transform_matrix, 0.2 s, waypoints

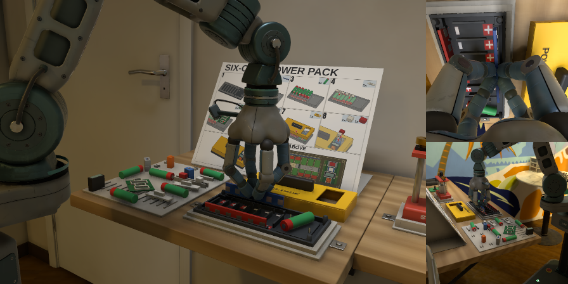R 399 -410 848, 1 0 -100, 42 -91 0, 8, tips 0 -14 155, 13 0 155, 0 14 155, -12 0 155. Base. Camera -248 -485 1095, 94 23 -24, 24 -97 2
matrix: 0.909 0.417 0.010 0.399 0.417 -0.909 0.002 -0.410 0.010 0.002 -1.000 0.848; gripper: 0.008; thumb: 0.000 -0.014 0.155; index: 0.013 0.000 0.155; middle: 0.000 0.014 0.155; ring: -0.012 0.000 0.155
base: 0.000 0.000 0.000

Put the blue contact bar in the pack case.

matrix: 0.912 0.410 0.016 0.399 0.409 -0.912 0.026 -0.410 0.025 -0.018 -1.000 0.846; gripper: 0.000; thumb: 0.000 -0.007 0.152; index: 0.000 0.000 0.148; middle: 0.000 0.001 0.148; ring: 0.002 0.000 0.147
base: 0.000 0.000 -0.001
